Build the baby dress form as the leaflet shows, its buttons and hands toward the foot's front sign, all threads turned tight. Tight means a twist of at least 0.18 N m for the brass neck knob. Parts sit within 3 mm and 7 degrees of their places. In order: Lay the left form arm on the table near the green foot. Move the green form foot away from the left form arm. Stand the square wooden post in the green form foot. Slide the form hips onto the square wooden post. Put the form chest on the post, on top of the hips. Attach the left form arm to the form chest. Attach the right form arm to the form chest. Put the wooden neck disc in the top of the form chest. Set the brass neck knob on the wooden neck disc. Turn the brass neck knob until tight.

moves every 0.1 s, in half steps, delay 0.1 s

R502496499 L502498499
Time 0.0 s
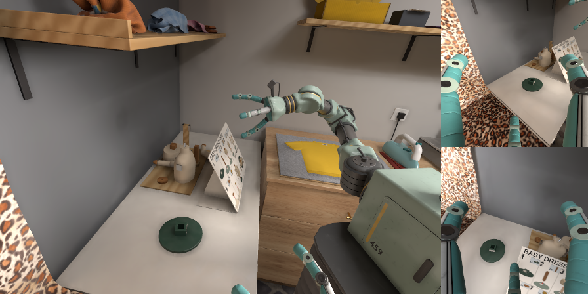C528 R522566429405529492503535593142t500418647i571541647m429541647e633576469 L525590296438507578571463559142t500582647i571459647m429459647e587632204

E510500
E535501
R504498499 E569503
E602505
E621505
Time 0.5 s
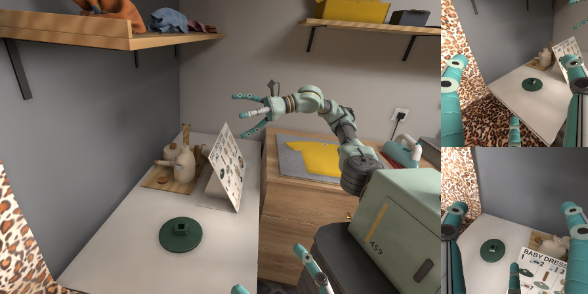C528 R522566429405529492503535593142t500418647i571541647m429541647e632576469 L525590296438507578571462559142t500582647i571459647m429459647e587632204

E621505
E601504
E566503
hold
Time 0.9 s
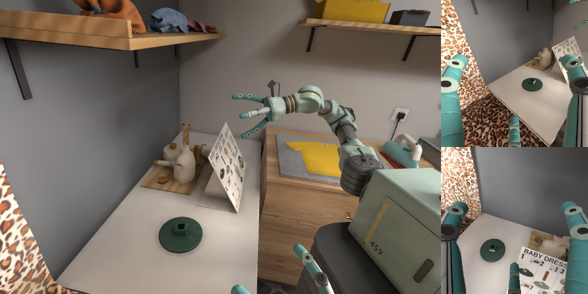C528 R522566429405529492503535593142t500418647i571541647m429541647e633576469 L525590296438507578571462559142t500582647i571459647m429459647e587632204

hold
hold
hold
hold
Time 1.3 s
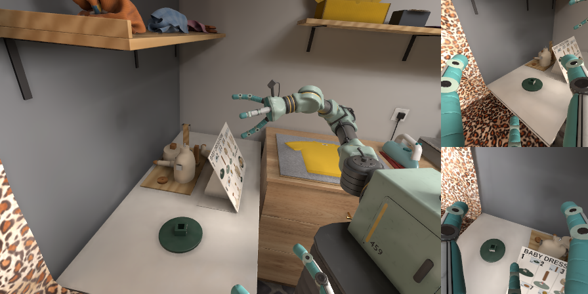C528 R522566429405529492503535593142t500418647i571541647m429541647e633576469 L525590296438507578571462559142t500582647i571459647m429459647e587632204

hold
R497496518500508500500 L517502479500514500500
R494496538500516500500 L530504458500528500500
R491496556500522500500 L542506436500538500500e581480450
R491496560500524500500 L546504428502542500500e570490464
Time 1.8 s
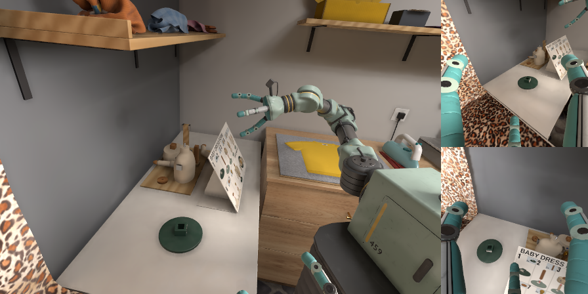C528 R521566433404529497508536593142t500418647i571541647m429541647e633575469 L528591293446508584576463553142t500582647i571459647m429459647e591631201

R489498561500524500500 L548504429502544500500e551500481
R486498563500524500500 L548504431502546500500e535504490
R486498563500524500500 L548504433500546502500e520502495
R488498563500526500500 L550504433500548502500
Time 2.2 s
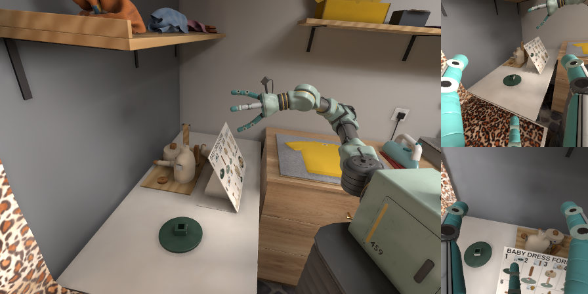C528 R519566444405530511521536591142t500418647i571541647m429541647e633574468 L536592280469507595587462532142t500582647i571459647m429459647e602630196

R488498563502526502500 L552506431500548500500
R490498564500526502500 L552506431500548500500
R489498561500524500500 L548506435500544500500
R491496560500524500500 L545504440500542500500
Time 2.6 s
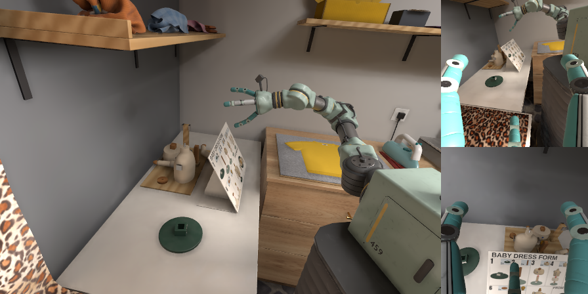C528 R516566455408529525535536587142t500418647i571541647m429541647e632572468 L545594269495507600592463507142t500582647i571459647m429459647e604628195

R492496542 L532502458500530500500
hold
R502498506 L508498494500506500500
R504498500500502500500 L504498500
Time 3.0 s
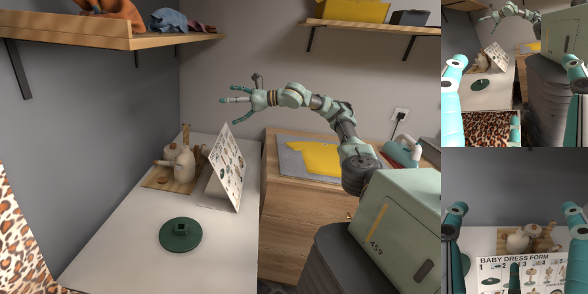C528 R515566462410529533542536584142t500418647i571541647m429541647e630571469 L550594262511507599592463492142t500582647i571459647m429459647e603626194

hold
hold
hold
hold
hold
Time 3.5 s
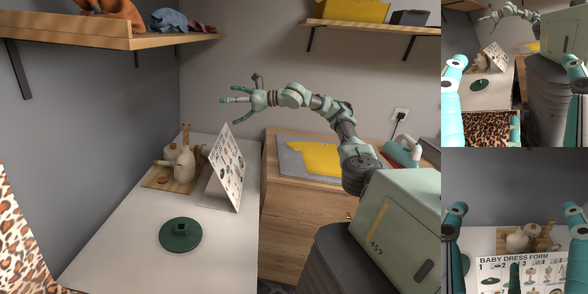C528 R515566462410529533543535583142t500418647i571541647m429541647e630570469 L550594262512507599592463492142t500582647i571459647m429459647e603626194

R504496500 L504498500
R506494500
L504498500
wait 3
B500498502
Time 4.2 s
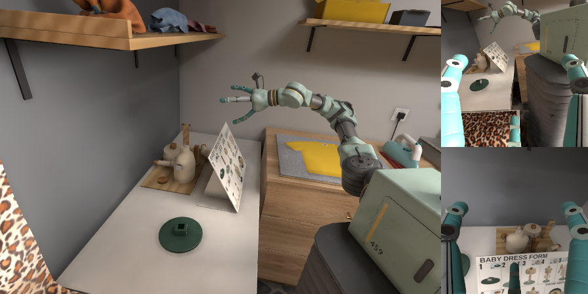C528 R515566462410529533543535583142t500418647i571541647m429541647e630570468 L550594262512507599592463492142t500582647i571459647m429459647e603626194

B499489509
R502498500 B499476519
B499462530
B499451539
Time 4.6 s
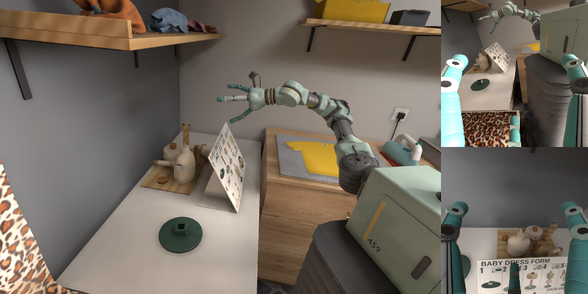C528 R510565462409529531540535585142t500418647i571541647m429541647e626570473 L552595264508506599593463495142t500582647i571459647m429459647e606626198

B499442546
B499437551
B500435553
B500437551
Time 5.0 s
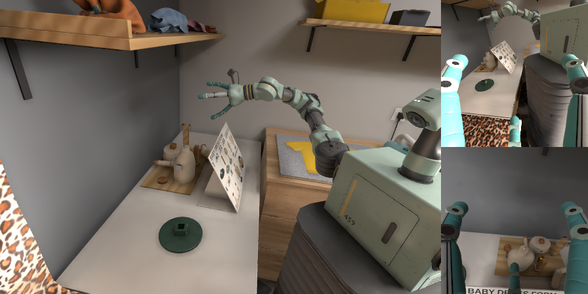C528 R489566471406529518528536589142t500418647i571541647m429541647e605570493 L557594279495507600592463507142t500582647i571459647m429459647e618626218

B500441547
B499449541
B499459533
B499472523
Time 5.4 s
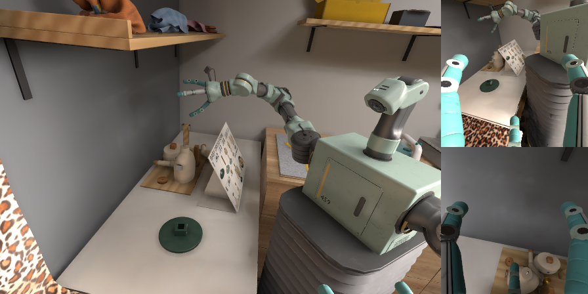C528 R467567475405530506517536592142t500418647i571541647m429541647e578570512 L559594294482507598591462519142t500582647i571459647m429459647e629626241

B499486512
hold
hold
hold
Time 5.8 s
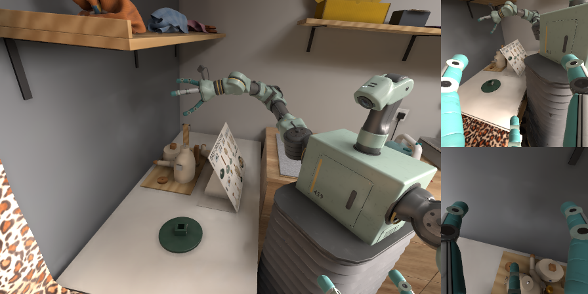C528 R463566475404529503514535593142t500418647i571541647m429541647e569570517 L560594296479507598590463522142t500582647i571459647m429459647e633626249

hold
hold
hold
hold
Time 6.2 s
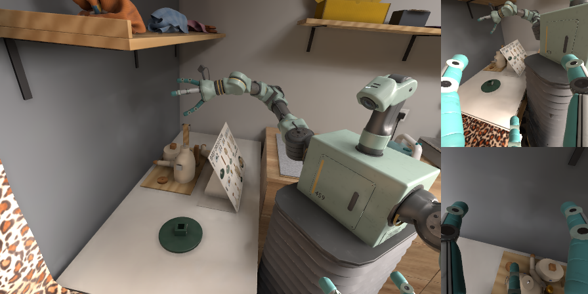C528 R463566475404529503514536592142t500418647i571541647m429541647e570570517 L560594296479507598590463522142t500582647i571459647m429459647e632626249

hold
R508518529489506496500t500502500i499499500m501499500
R512540561475514492500t500510500i492495500m508495500
R518562596462522487500t500512500i490494500m510494500
